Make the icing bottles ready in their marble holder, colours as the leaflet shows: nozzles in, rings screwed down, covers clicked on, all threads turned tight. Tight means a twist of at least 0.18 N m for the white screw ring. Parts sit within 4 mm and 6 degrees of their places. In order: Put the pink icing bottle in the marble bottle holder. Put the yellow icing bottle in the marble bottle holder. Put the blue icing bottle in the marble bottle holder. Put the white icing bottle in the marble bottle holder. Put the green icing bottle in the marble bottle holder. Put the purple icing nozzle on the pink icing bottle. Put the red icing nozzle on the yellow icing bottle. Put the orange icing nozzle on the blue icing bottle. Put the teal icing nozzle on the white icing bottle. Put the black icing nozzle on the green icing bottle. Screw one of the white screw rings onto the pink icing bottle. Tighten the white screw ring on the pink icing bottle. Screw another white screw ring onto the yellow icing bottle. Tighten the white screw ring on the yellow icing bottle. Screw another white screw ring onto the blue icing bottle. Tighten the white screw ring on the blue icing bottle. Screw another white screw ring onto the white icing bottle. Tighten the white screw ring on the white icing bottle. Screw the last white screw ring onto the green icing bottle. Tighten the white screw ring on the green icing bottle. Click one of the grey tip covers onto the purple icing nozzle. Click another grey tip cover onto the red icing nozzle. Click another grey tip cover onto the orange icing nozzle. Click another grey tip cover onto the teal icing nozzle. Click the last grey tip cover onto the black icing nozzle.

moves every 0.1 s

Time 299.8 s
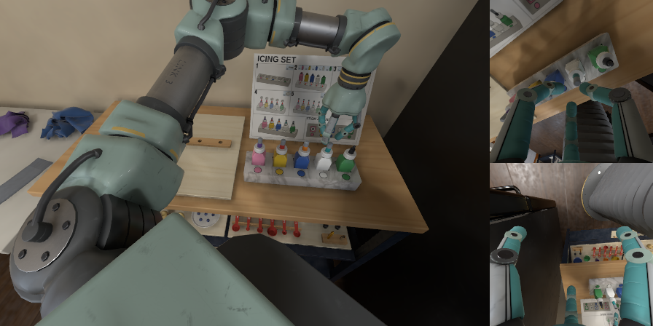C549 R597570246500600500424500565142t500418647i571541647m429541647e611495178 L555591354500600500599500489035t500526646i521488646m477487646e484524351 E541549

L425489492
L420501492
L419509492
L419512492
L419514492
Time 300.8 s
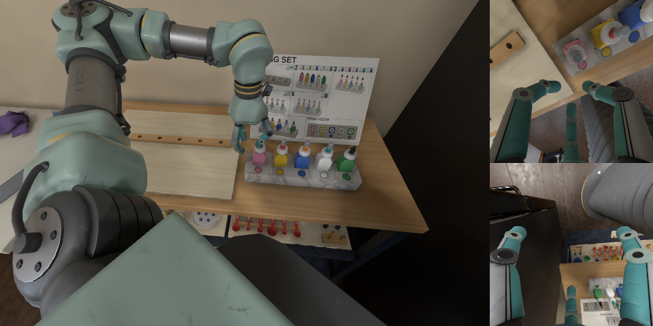C549 R597570246500600500424500565142t500418647i571541647m429541647e611495179 L497595350501600500599499490040t500528647i524486647m476486647e427532350 E541549

L420514497
L420514498
L420515498
L420515499
L420515500
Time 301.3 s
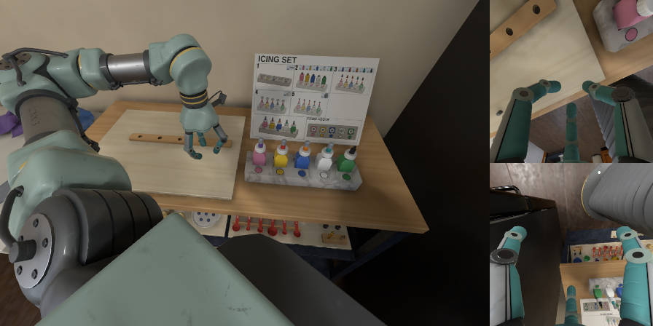C549 R597570246500600500424500565142t500418647i571541647m429541647e612495179 L468601350501600500599499489040t500528647i524486647m476486647e399548335 E541549

L420515501
L420515502
L420514503
L419514505
L418513506
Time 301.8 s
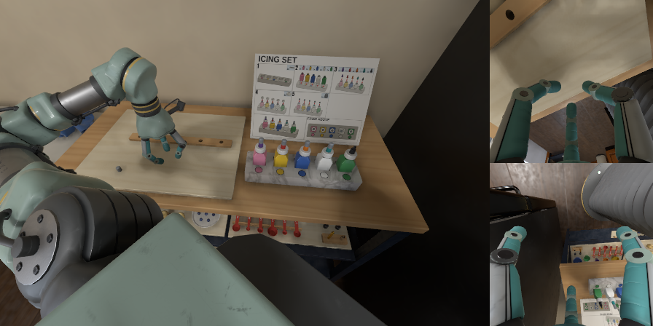C549 R597570246500600500424500565142t500418647i571541647m429541647e612495179 L439607351501600500599499489040t500528647i524486647m476486647e382566313 E541549

L418513507
L418513507
L419514507
L421517507
L426519507
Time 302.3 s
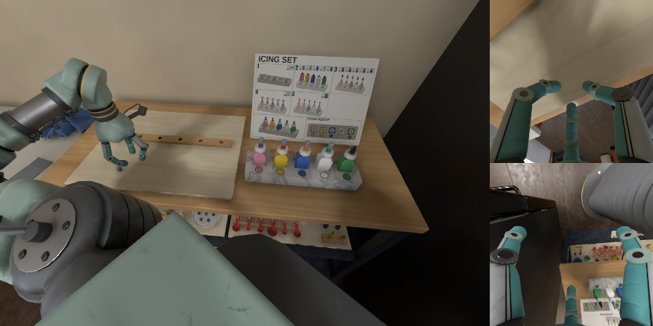C549 R598570246500600500424500565142t500418647i571541647m429541647e612495179 L409613354501600500599499489040t500528647i524486647m476486647e374566295 E541549

L440522505e495503480
L456523503e498507488
L474518501
hold
hold
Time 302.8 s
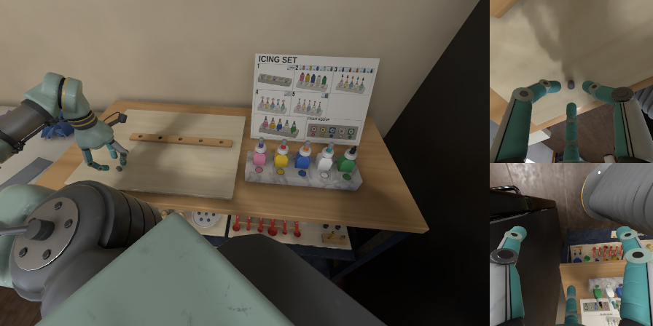C549 R598570246500600500424500565142t500418647i571541647m429541647e612495179 L393621356500600500599500489040t500528647i524486647m476486647e373568289 E541549

hold
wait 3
L501498499
L502498498
hold
hold
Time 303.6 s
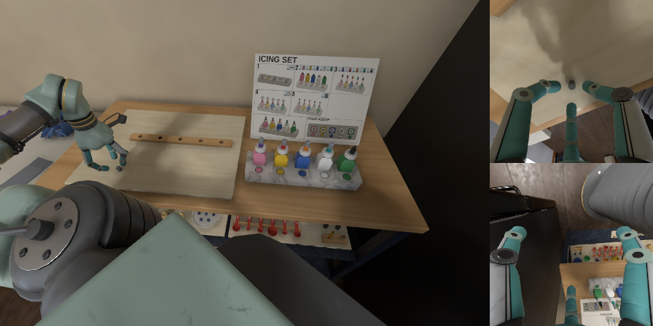C549 R598569246500600500424500565142t500418647i571541647m429541647e612495179 L393621356500600500599500489040t500528647i524486647m476486647e373568289 E541549

hold
hold
L500504499t500495500i496502500m505503500
L500510499
L500515499t500495500i496502500m505503500
L500518499t500495500i496503500m505503500
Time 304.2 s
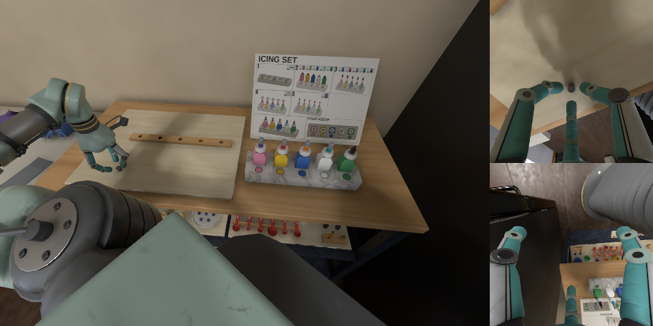C549 R598569246500600500424500565142t500418647i571541647m429541647e612495179 L393624356500600500599500489030t500523647i520488647m480489647e373569289 E541549

L500515499t500495500i496503500m505503500
L500511498t500495500i496503500m505503500
L500506498t500495500i495502500m506503500
Lt500495500i495502500m506503499
Lt500495500i495502500m506503499
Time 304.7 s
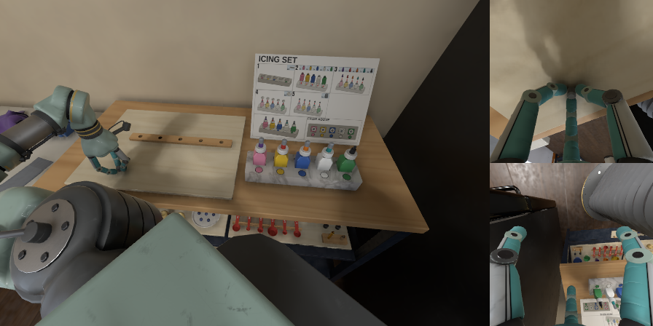C549 R598569246500600500424500565142t500418647i571541647m429541647e612495179 L392628356500600500599500490014t500515647i514492647m488493647e373571288 E541549

Lt500495500i495503500m505503500
Lt500497500i498502500m501500500
L502497498t500495497i493504496m507504496e501503501
L512487496t500490494i487508491m513508491e500499501
L525477492t500486492i482511488m518511488e500496503
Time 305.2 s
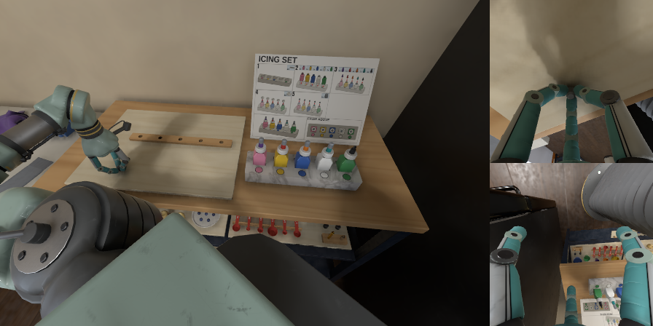C549 R598569246500600500424500565142t500418647i571541647m429541647e612495179 L394627356500600500599500490009t500513646i512493646m490495646e373571288 E541549

L544471488t500487493i483510489m517509489e501495508
L559472483e503496514
L570476480m517507490e505498520
L575480479e508499528
L577482479e512500536
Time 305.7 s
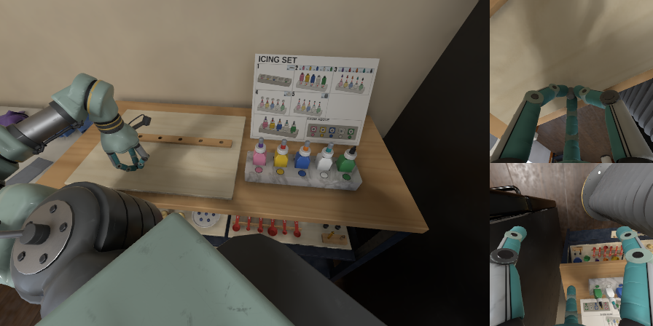C549 R598570246500600500424500565142t500418647i571541647m429541647e612495180 L413619351500600500599500489008t500512646i511493646m490496646e374570293 E541549

L577483479e516498544
L578483481e521496552
L578484482e526490559
L579484483e533481566
L578484485e538466569
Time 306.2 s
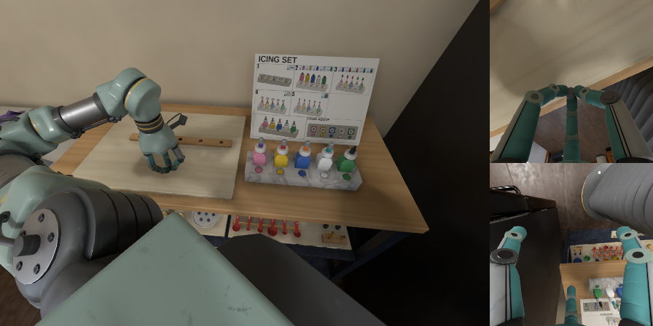C549 R598570246500600500424500565142t500418647i571541647m429541647e612495179 L446613344499600500599501489008t500512646i511493646m490496646e382567312 E541549

L578483486e546450572
L578483488
L579484489i484511490m517506490
L580484491
L581485493
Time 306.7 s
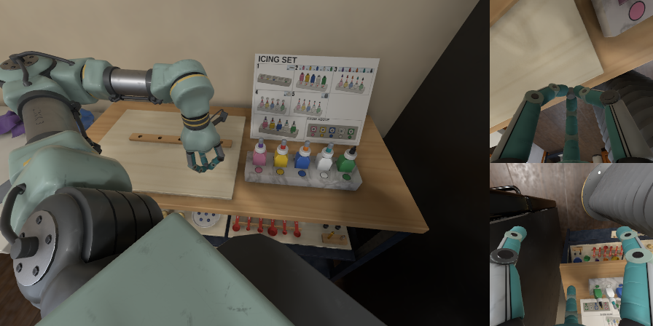C549 R597570246500600500424500565142t500418647i571541647m429541647e612495179 L474607340499600501599501489008t500512646i512493646m491495646e402547338 E541549

L582485495
L583485497
L583485499
L583484502
L582484504
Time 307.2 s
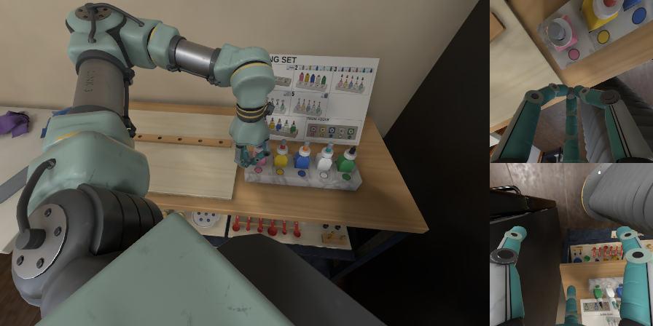C549 R597570246500600500424500565142t500418647i571541647m429541647e611495179 L504602340499600500599501490008t500512646i512493646m491495646e433532353 E541549

L581484505
L580485507
L580485509
L579485510
L579485511
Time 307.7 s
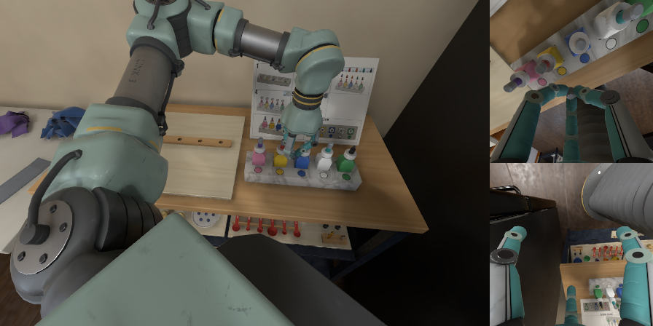C549 R597570246500600500424500565142t500418647i571541647m429541647e611495179 L534596343499600500599501490008t500512646i512493646m491495646e463527355 E541549

L579485513
L578485514
L578486515
L576488515
L573493515
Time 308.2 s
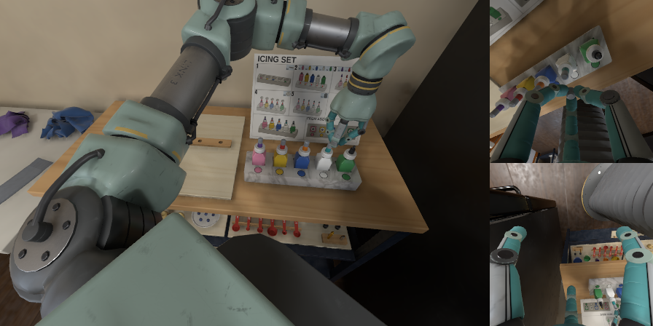C549 R597570246500600500424500565142t500418647i571541647m429541647e611495179 L563592349499600499599501490008t500512646i512493646m491495646e490525349 E541549

L560500512i483510489m517506490
L545507509
L526508505
hold
hold
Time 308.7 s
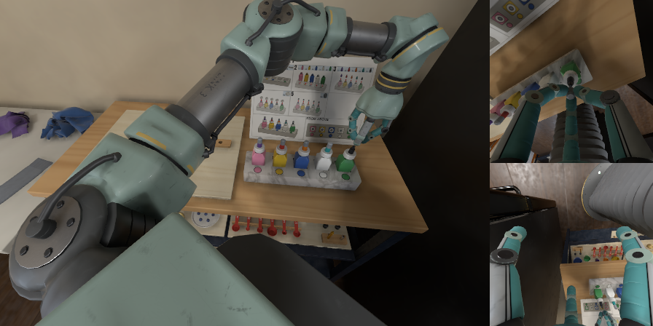C549 R597570246500600500424500565142t500418647i571541647m429541647e611495179 L577594352500600500599500490008t500512646i512493646m491495646e507529342 E541549

hold
hold
hold
hold
L498499500
L497499501
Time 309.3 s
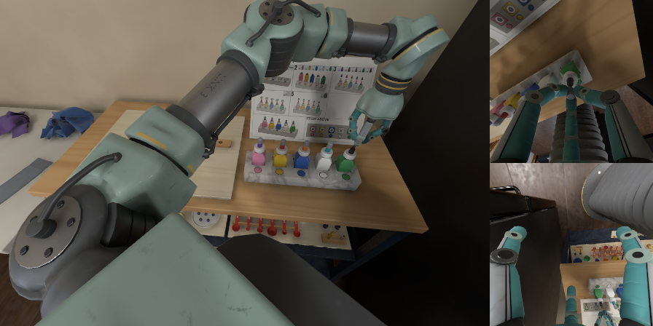C549 R597570246500600500424500565142t500418647i571541647m429541647e611495179 L578594352500600500599500489008t500512646i512493646m491495646e508529342 E541549

L496500501
hold
hold
L498499500
hold
hold
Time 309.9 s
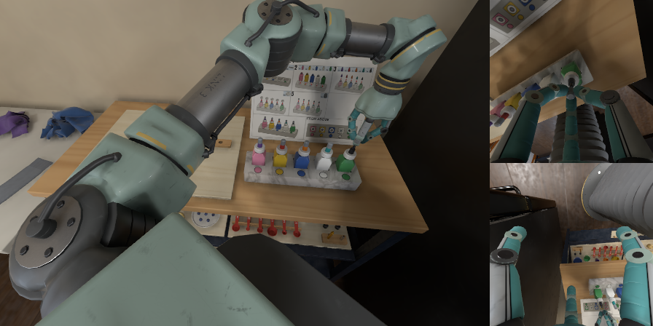C549 R597570246500600500424500565142t500418647i571541647m429541647e611495179 L577594352500600500599500490008t500512646i512493646m491495646e507529342 E541549

L498499499t500483491i476513483m523509485
L498502498t500478486i470517476m528513478
L498504498m529513477
L498506498i470518475
L499507499
